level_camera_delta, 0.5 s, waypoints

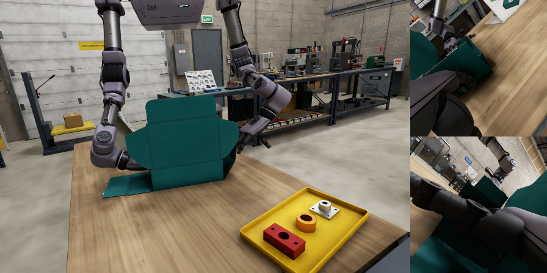R -176 381 730, 48 88 -1, 87 -47 13, 59, tips 123 11 37, 24 85 126, 5 85 124, -14 85 122, -36 86 110. L 151 321 812, 1 100 0, 98 -1 21, 96, tips 15 30 114, 28 -121 115, 5 -121 116, -18 -122 112, -42 -113 95. Base. Camera 378, -2 30 95, 100 7 0

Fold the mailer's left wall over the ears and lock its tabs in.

R500508506500501501485t501501501i500496500m500497500r500501500l500500500 L468476495500500502500t500487506i498522511m500520509r502522510l504517511 B500500500
